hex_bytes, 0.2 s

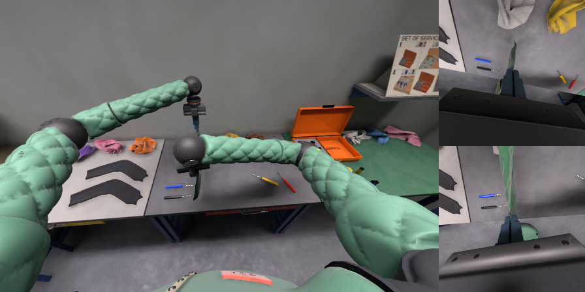R -97 485 351, -7 94 33, 98 0 20, 2. L -123 484 642, 2 98 -21, 100 0 8, 2. Base. Head -5 44. Camera 1581, 0 70 71, 100 0 0

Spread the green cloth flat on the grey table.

7B189D89B7FC8108ADFFF8278A58AF83C8007EFFFF800800800800800
